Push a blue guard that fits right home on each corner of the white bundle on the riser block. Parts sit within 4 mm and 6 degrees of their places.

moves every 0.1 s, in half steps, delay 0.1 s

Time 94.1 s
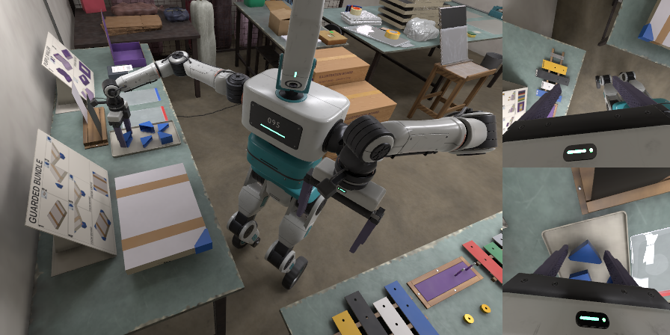C545 R370723511500600500499500600089e437639540 L553638338500600500424500565128e622585365

hold
R500500500500500500460
R500500500500500500490
R500500500500500500490
R500500500500500500490
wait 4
R500474498
R501448492500502500500
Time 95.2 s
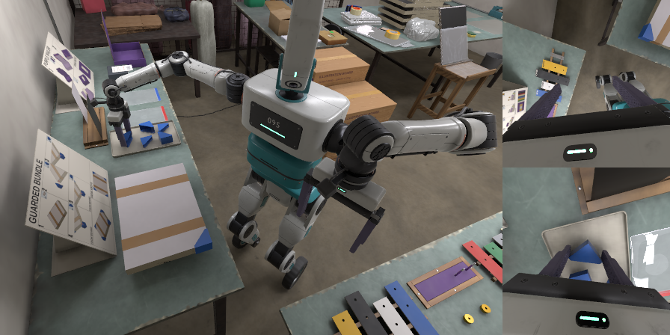C545 R370723511500600500499500600077e437639540 L553638338500600500424500565128e622585365

R506444470500506500500
R508452443500510500500
R511464421502514500500
R514474407500514498500
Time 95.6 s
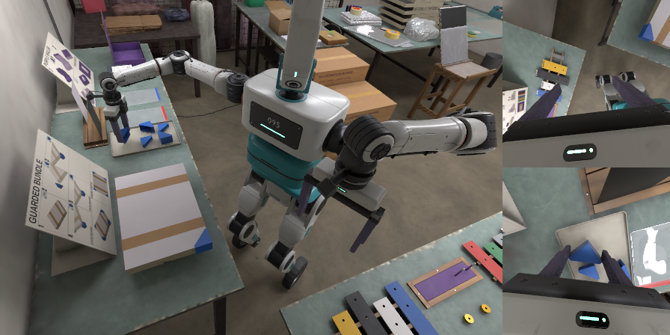C545 R371712504499600500504500600077e437638539 L553638338500600500424500565128e622585365

R513482403500514498500
R513488401500514500500
R515492401498514500500
R515494401498514500500
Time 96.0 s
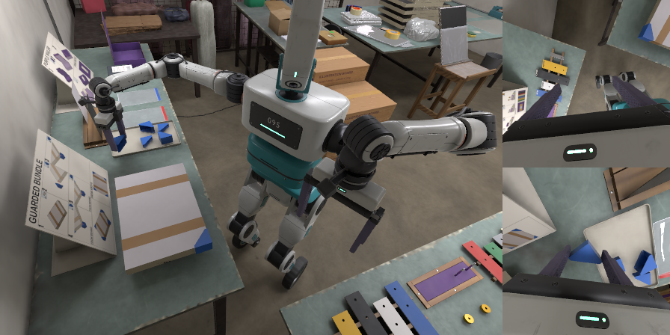C545 R373707483500600501515499599077e431637530 L553638338500600500424500565128e621585365

R515496401498514500500e474492442 Le500500500
R515498401500514500500e475490436
R513498401500514500500
R515498401498514500500
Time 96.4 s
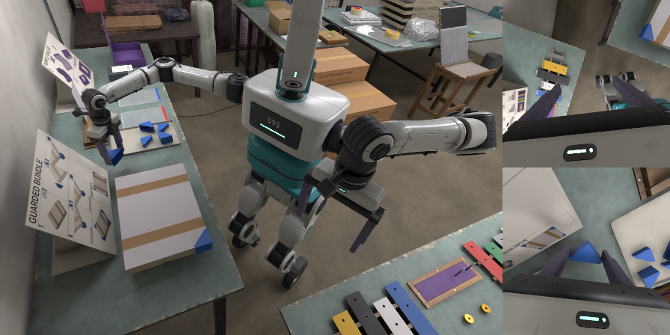C545 R377706460500600500526500597077e425636517 L553638338500600500424500565128e621585365

R514498407498514500500
R512500415500512500500
R509502431500508500500
R507500449498506502500
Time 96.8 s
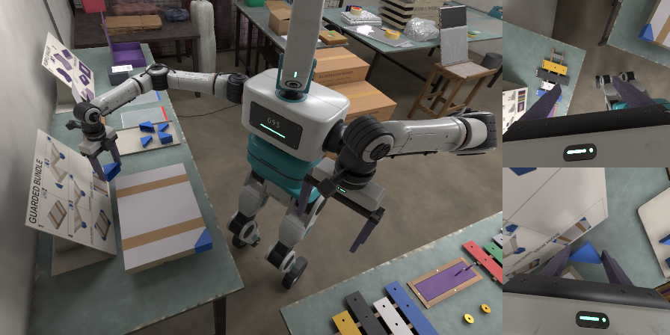C545 R380706439500600500536500593077e422636501 L553638338500600500424500565128e621585365

R504500474498504502500
hold
R500500500
hold
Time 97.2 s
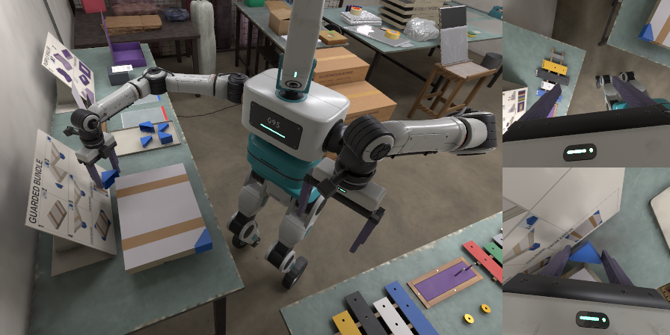C545 R381706432499600500539500592077e421636496 L553638338500600500424500565128e621585365

hold
R506498498500500498500
R514498495
R520500493
R521500491
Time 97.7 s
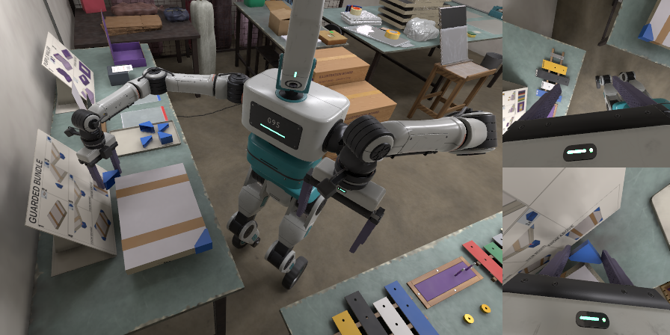C545 R383706432500600500539500592077e421636496 L553638338500600500424500565128e622585365

R529500488
R535500486
R533500486
R531500488
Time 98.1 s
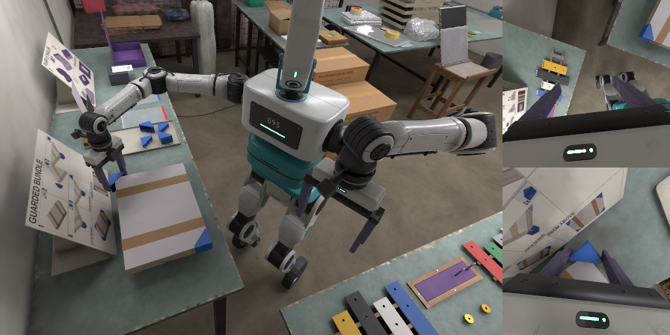C545 R389706429500600500539500592077e422636497 L553638338500600500424500565128e621585365

R525500490
R518500493
hold
hold
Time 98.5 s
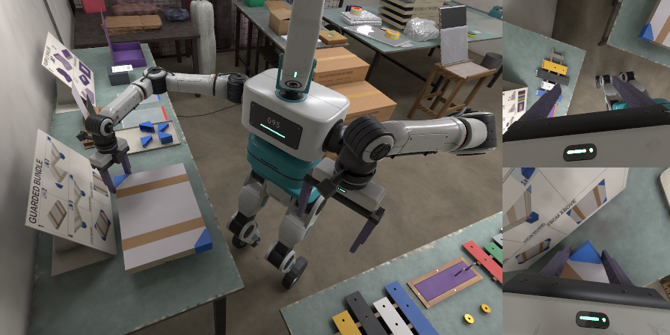C545 R394706427500600500539500592077e422636497 L553638338500600500424500565128e621585365

hold
R504500500500500500512
hold
hold
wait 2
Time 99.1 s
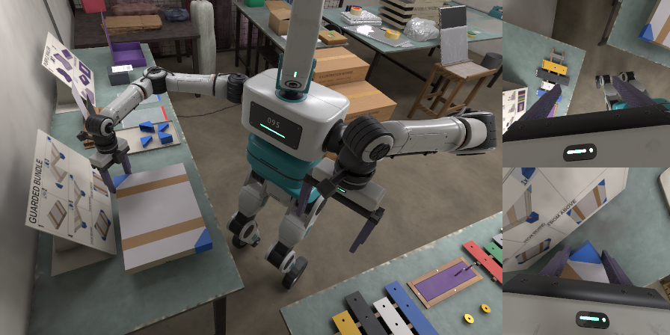C545 R394706427499600500539500592077e422636497 L553638338500600500424500565128e621585365

hold
R498494500
R500470500
R500444502500504500500
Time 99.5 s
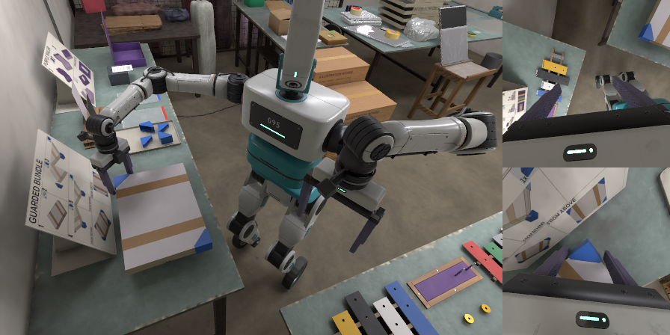C545 R394706427500600500539500592089e422636497 L553638338500600500424500565128e622585365

R495434512500516500500e500470504
R488436525500526498500
R479456548500532498500
R472476564502534500500
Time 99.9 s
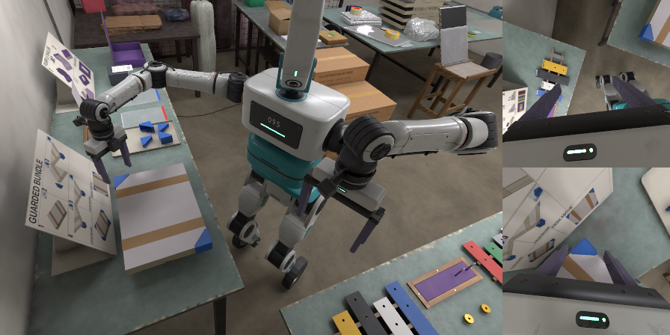C545 R393692430500600500549500587089e422631499 L553638338500600500424500565128e622585365

R467492574502534500500
R465502575500534500500
R465508577500534500500
R467512576500534500500
